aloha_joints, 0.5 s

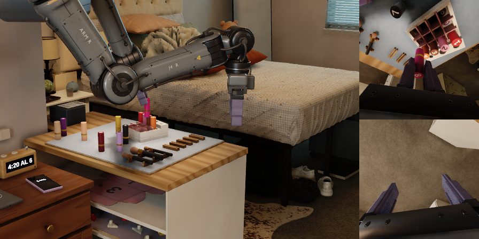R joints 24 -9 -33 83 18 -109 17, 500 7 1078, 0 0 -100, 0 100 0, 94. L joints 23 1 107 95 -30 -98 -81, 175 628 967, 34 -2 -94, 8 100 0, 22. Torso joints 731. Base. Camera 423 -1424 1460, -5 96 -27, 100 5 0
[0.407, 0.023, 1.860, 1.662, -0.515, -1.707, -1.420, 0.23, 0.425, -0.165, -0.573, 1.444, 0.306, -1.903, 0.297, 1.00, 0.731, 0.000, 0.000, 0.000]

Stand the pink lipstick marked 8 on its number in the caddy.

[0.336, 0.022, 1.838, 1.519, -0.504, -1.565, -1.406, 0.14, 0.426, -0.165, -0.573, 1.444, 0.306, -1.903, 0.296, 1.00, 0.731, 0.000, 0.000, 0.000]
